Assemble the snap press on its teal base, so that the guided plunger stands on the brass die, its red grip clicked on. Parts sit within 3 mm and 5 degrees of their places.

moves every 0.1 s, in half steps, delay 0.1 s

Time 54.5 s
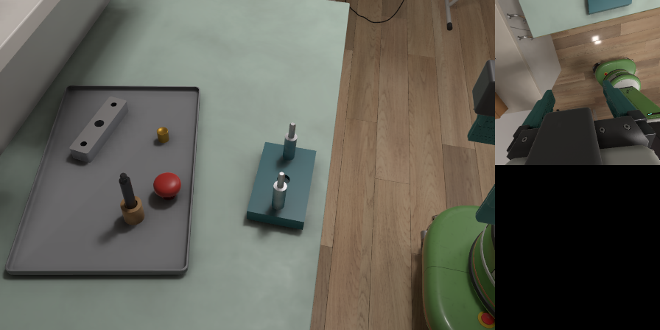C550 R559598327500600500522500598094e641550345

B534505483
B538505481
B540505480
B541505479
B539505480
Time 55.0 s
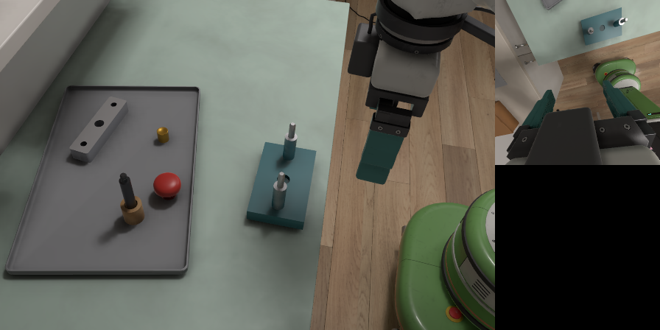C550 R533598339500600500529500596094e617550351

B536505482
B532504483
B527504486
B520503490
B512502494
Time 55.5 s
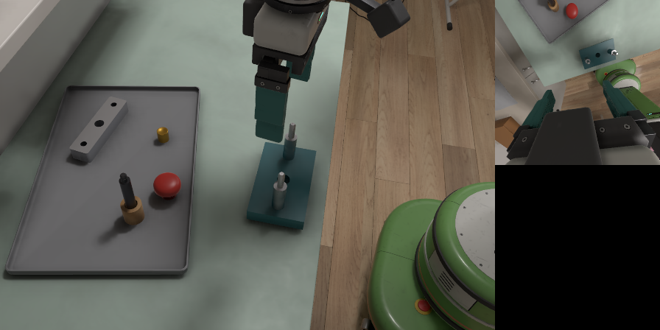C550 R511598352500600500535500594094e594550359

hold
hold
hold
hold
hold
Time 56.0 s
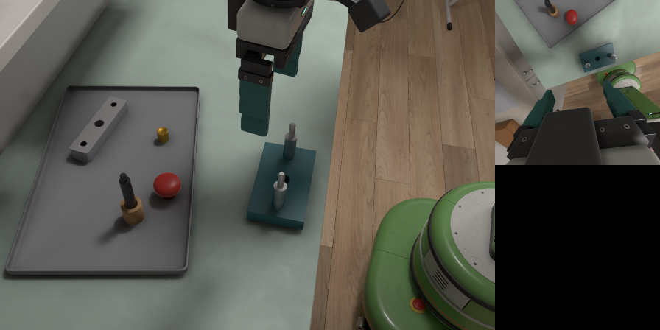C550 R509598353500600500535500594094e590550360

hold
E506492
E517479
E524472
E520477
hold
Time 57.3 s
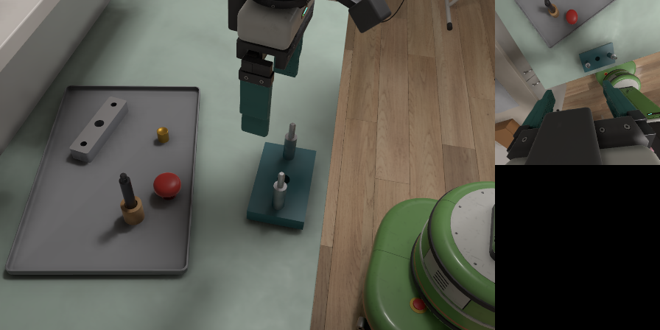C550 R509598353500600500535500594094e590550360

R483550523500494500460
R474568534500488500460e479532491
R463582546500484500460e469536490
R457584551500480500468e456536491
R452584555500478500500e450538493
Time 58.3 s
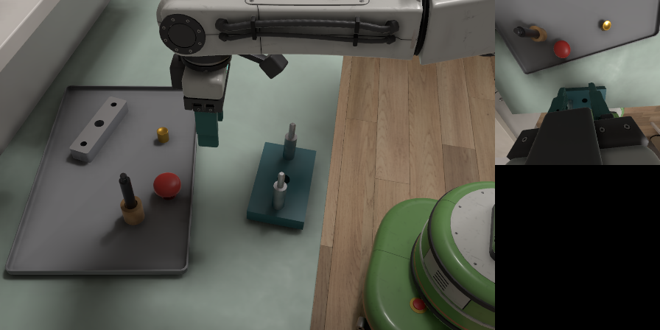C550 R488636377501600500506500600042e569567357

R442566566500480500500e421536515
R440560566500480500500
R442552562500480502500
R444542557500484502500
R455528545500490500500
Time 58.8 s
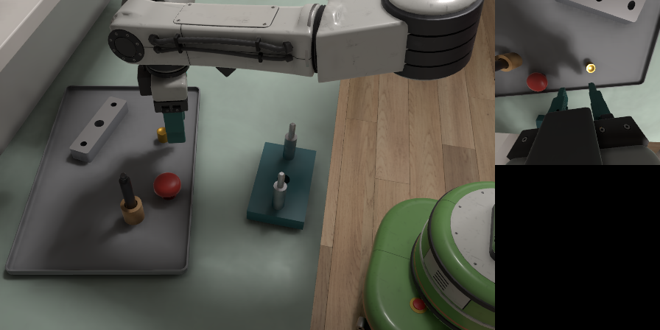C550 R474651392500600500489500599042e549578362

R466514534e463534520
R479504519
R489500509
hold
hold
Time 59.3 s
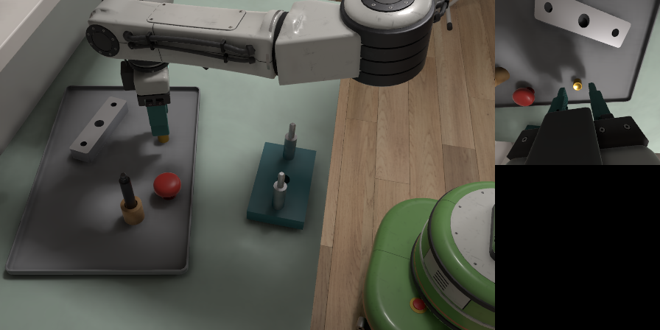C550 R466655400500600500485500599042e540584366

hold
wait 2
R502510498
R502520498500498502488
R502530498
R502532500500500500500
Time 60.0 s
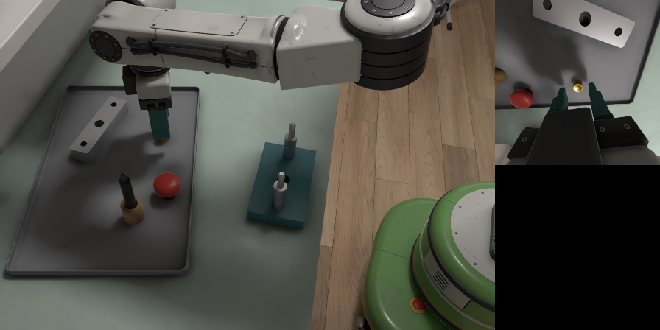C550 R466657400500600500485500599042e540585366

R500526500
R500514500
R500506500
hold
hold
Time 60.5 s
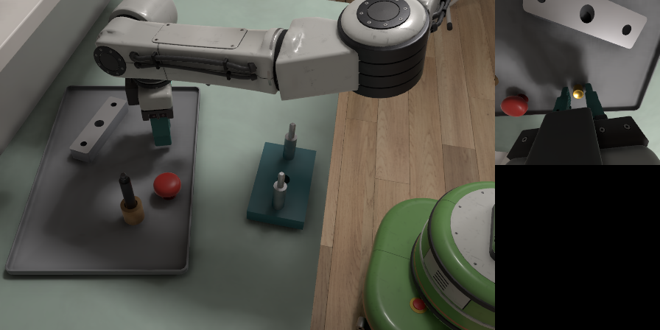C550 R466662400500600500485500599030e540589367

R500498500500500500470
hold
hold
hold
hold
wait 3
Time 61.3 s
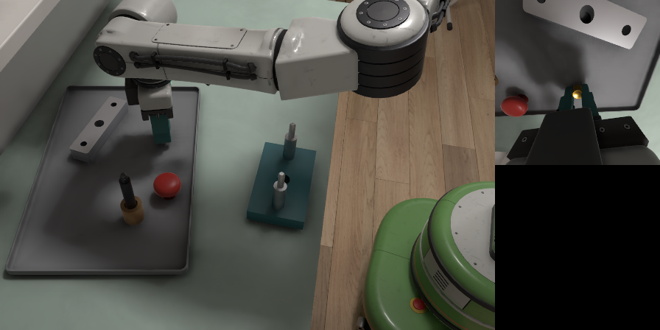C550 R466662400500600500485500599018e540589367

R500496500
R500482500
R502466500
R502458500
R500460500
R500476500
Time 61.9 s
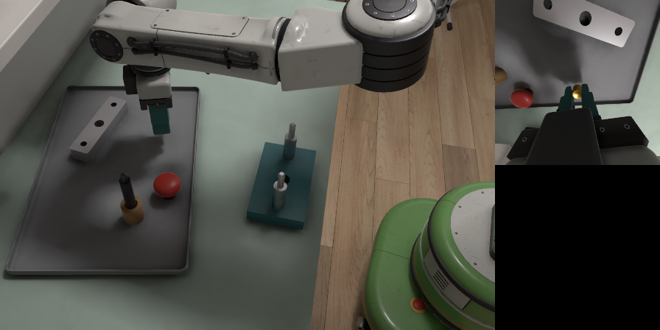C550 R466656400500600500485500599018e541586366

R500490500
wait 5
R500500502
hold
hold
R500498500
hold
hold
R510494495e508490495
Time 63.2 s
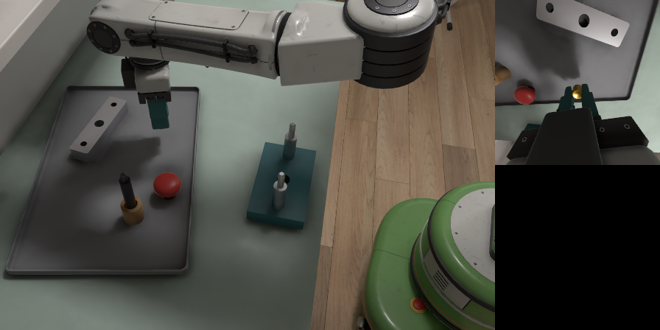C550 R466654400500600500485500599018e541584366

R525490488500498500500e523484487
R548488477500492500500
R568486468500484500500
R583488459500476500500
R589492455500470500500e594492474
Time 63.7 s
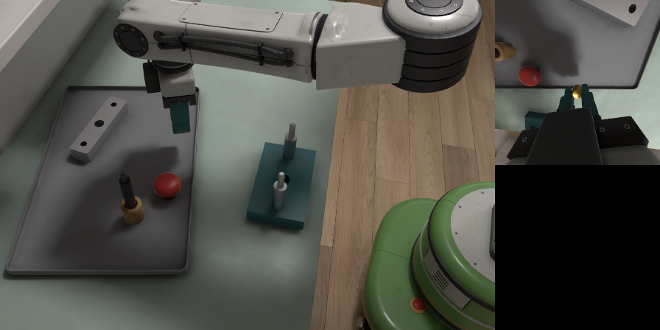C550 R477651394499600500477500597018e550582362

R593498454500468498500e600494478
R593500454500468498500e601498484
R593504456502468500500e605498491
R591504458502470500500
R585506459500472498500
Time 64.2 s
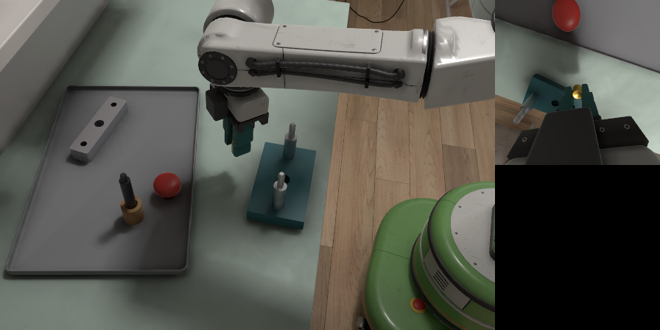C550 R499651383499600500452500588018e577581357

R574510463500476498500
R558512472500484500500
R541512481500494500500
R523510489
R510506495e508492500
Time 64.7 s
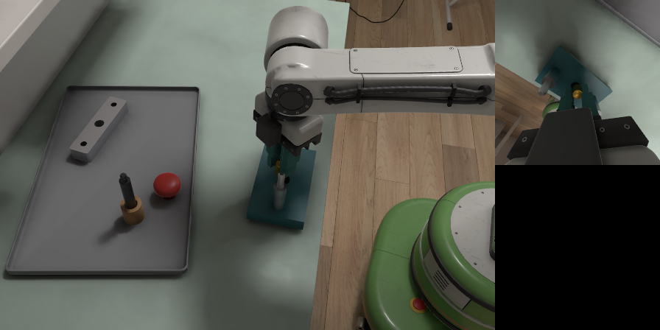C550 R518654375499600500437500578018e597582358

Re498492500
R500500500
hold
hold
hold
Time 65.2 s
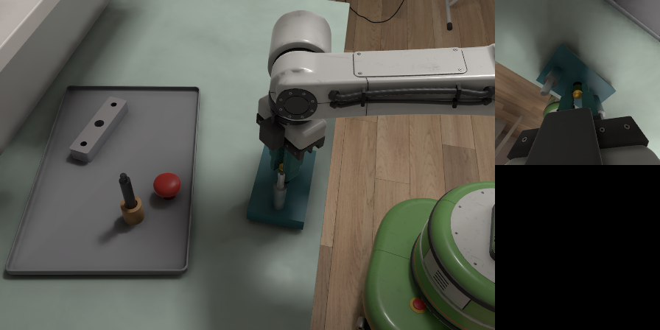C550 R518655374500600500438500578018e598582358

hold
R500504500
R502508500
R502510502
R502510502
R500510500
R500508498
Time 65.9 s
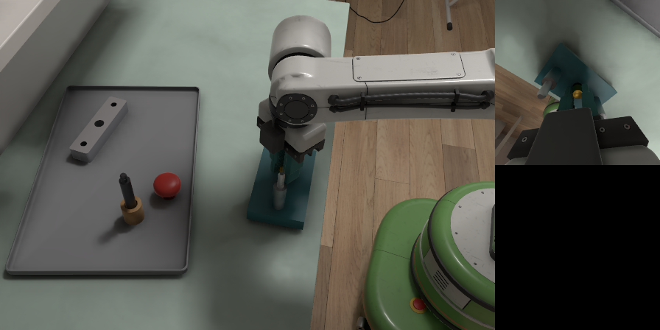C550 R518656374500600500438500578018e598583359

R500508500
R500510500
R500508500
R500504500500500500518
hold
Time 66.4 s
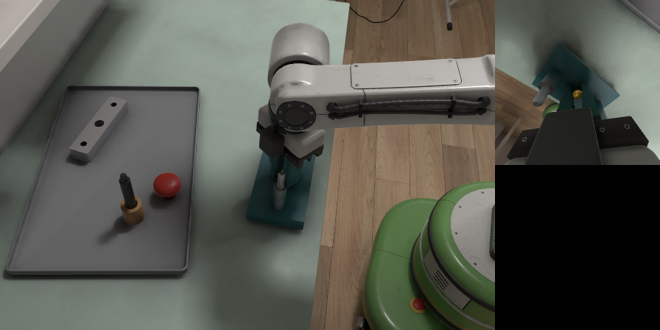C550 R518659374500600500438500578018e598585359

hold
hold
hold
hold
hold
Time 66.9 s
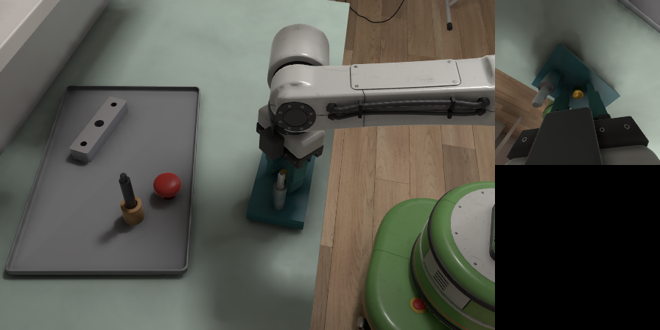C550 R518659374500600500438500578036e598585359

hold
R500482500
R498466502498500498500
R479464509498498498500
R457474515500496500500
R436482524500490500500e428494492
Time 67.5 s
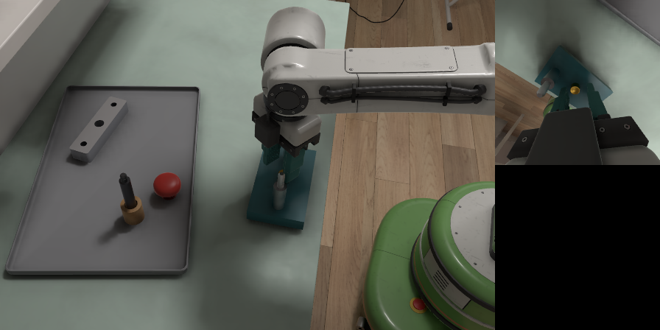C550 R515654375500600499437501578036e596582358

R420486529500484500521e412496492
R408490532500480500500e400502498
R402494534500478500500e398508504
R399496538500478502500e393506511
R401498538500478502500e395504517
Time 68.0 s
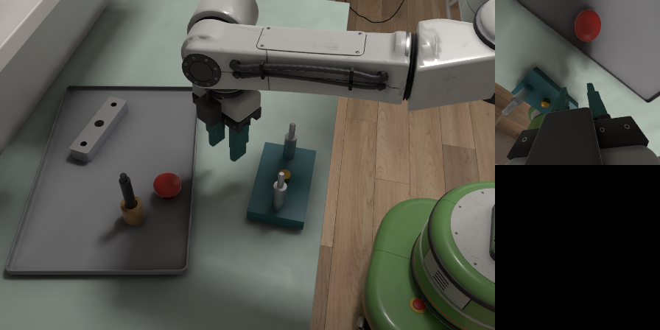C550 R493651383501600500425501566037e573582357

R402498536500478500500
R400500536500478500500
R400500536498478502500
R402502536498476502500
R402504534500478502500e409524548
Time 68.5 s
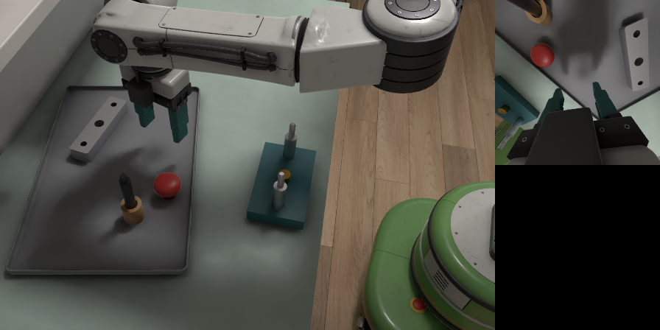C550 R466651393501600499413501549057e545584364

R404506534500478502500
R410508532500480502500
R420510529498482502500
R439510520
R457510515500496502500
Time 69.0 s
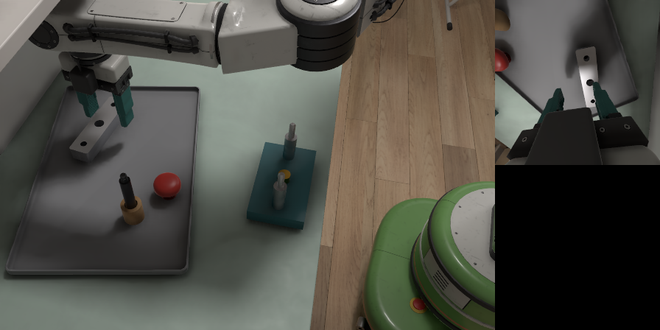C550 R443653402501600500405501533057e523588378

R476508506
R488506503
hold
hold
hold
hold
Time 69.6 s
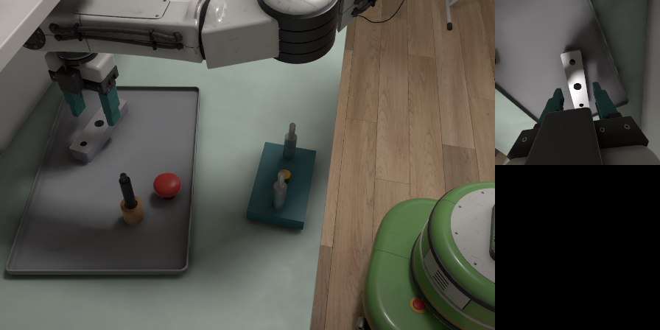C550 R438655403500600500405500532057e517589383

hold
R500510500
R500522500500502500489
R502532500
R502532500500500500500
R500526500e498506504
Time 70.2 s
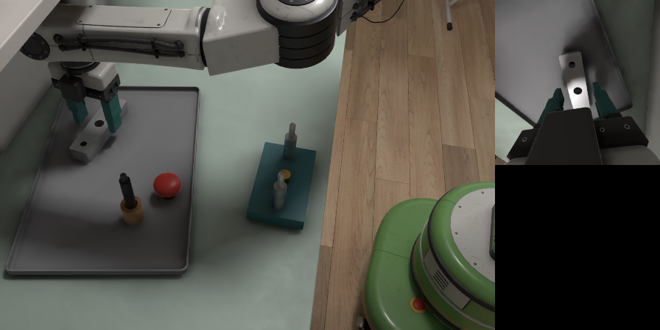C550 R438660403500600500405500533056e518592383

R500514500
R500504500
hold
hold
R500498500500500500460
R500498500500500500460
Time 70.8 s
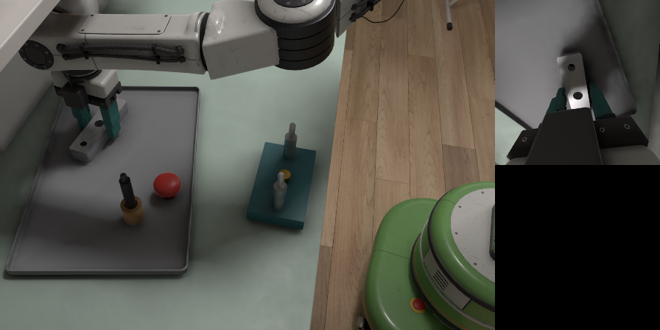C550 R438663403500600500405500532046e517593384

R500500500500500500460
R500500500500500500460
R500500500500500500464
hold
R500496500
R500482500
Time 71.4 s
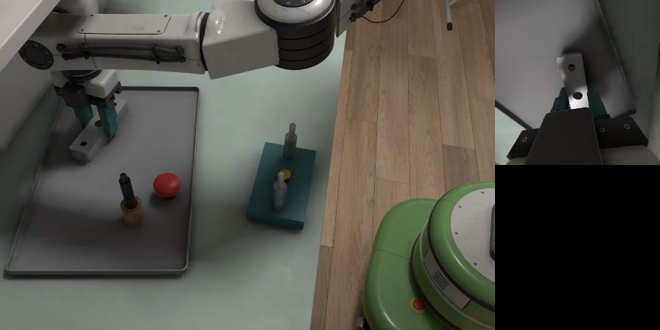C550 R438663403500600500405500532036e517593384

R500466500
R502456500
R502458500
R500470500
hold
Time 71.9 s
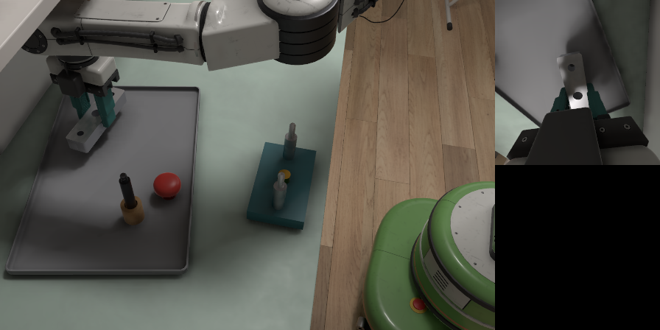C550 R438655403500600500405500532036e518589383

hold
hold
R512496497
R529492490
R555488479500498500500
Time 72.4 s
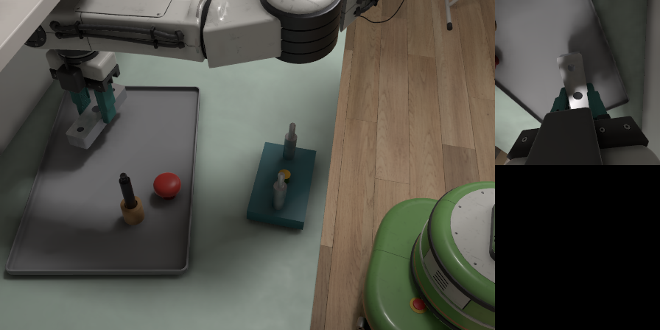C550 R439653403500600500405500532036e518589382

R576484473e572494444
R592480466500496500500e584488439
R602478464500494500500e592488442
R607476463e600490446
R605474462502496498500e599490454
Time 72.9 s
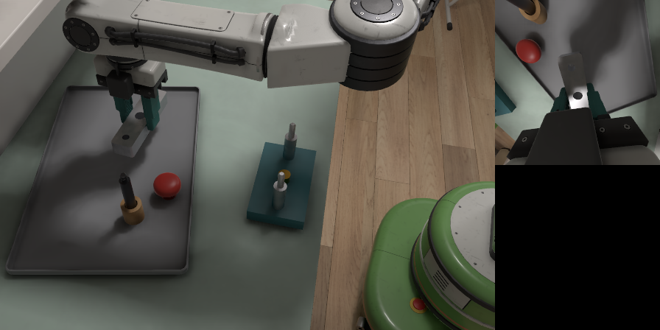C550 R459650396499600499404499530036e537587368

R605472462502494498500e603490460
R605472462500494498500e604486466
R605472462500496498500e608486473
R603470462500496498500e605486481
R603468462500494500500e611486487
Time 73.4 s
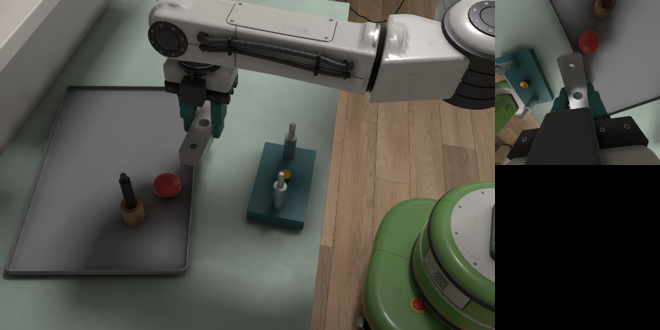C550 R489643385500600500403500525036e564584359

R602470464500494500500e607482495
R596472468500496498500e600484500
R584476471500496498500e588488506
R566484476e574488507
R547490483
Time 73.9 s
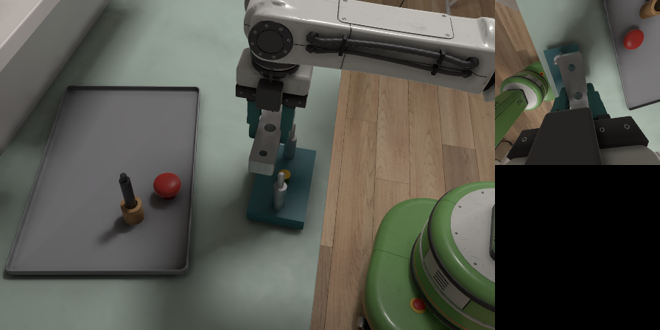C550 R513636376500600499402500521036e592581357

R527496490
R512500495
hold
R502500500
hold
